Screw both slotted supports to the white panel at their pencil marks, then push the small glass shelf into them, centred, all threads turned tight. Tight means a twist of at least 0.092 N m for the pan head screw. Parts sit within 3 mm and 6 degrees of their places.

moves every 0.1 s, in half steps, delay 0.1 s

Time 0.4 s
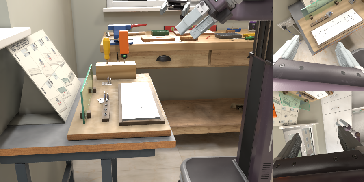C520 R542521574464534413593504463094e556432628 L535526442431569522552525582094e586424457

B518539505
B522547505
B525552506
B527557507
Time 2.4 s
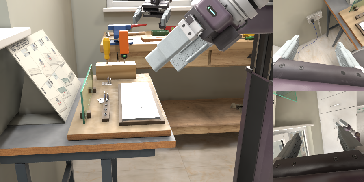C520 R511524496470535411595504469094e522435551 L512530364430569518547525585094e562426382

R501548504e495550503 L503546505e499548496
R501546504e498546501 L501544504e499546498
R501540502e502542501 L501540502e500542500
R502534501e505534497 L502534501e501538504
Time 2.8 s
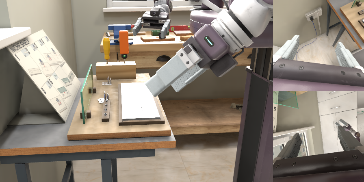C520 R511535496470535411595504469094e521445552 L512540365430569518547525585094e562436381

R502522501e509520496 L502520501e502526509
hold
hold
R501498502
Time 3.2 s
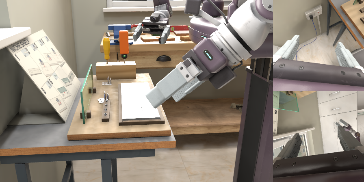C520 R512539496469535411595504469094e523450551 L512544364430569518547525585094e562442383

hold
hold
R490512497512500501500
R479526494526498503500
R465542490542496505500
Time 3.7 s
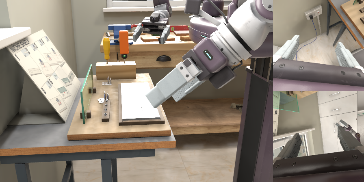C520 R511540495469538413595505469094e522449549 L512544365430569518547525585094e562442382

R454554487554494507460
R446562487565492506460
R441564488569492505460
R447556489565490504479
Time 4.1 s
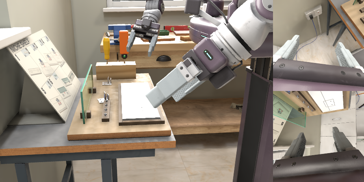C520 R501551492471566431596520479056e523444533 L512544364430569518547525585094e562442382

R455546492558490501500
R468534497542494499500
R477524500531496500500
R475526499534494499500
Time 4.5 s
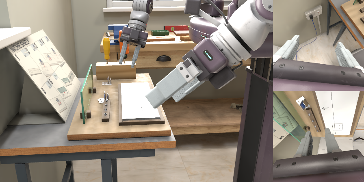C520 R491562490474588461596527496035e523444518 L512544364430570518547525585094e562442382

R468532495540490499500
R460540493547488496500
R456544494554486494500
R452542495554486494500
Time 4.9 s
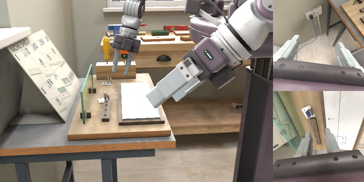C520 R485568489476595481596526509035e520449507 L513544364430569518547525585094e562442382

R454538493550488493500
R458536495548488491500
R462536496546488490500
R470528496538490492500
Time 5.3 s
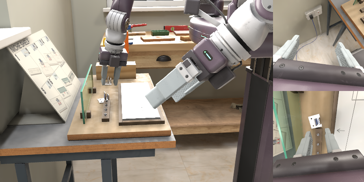C520 R474579487483596521595511528035e512462493 L512544364430570518547525585094e562442382

R480518497526492495500
R489508501515496500500
hold
R501500502
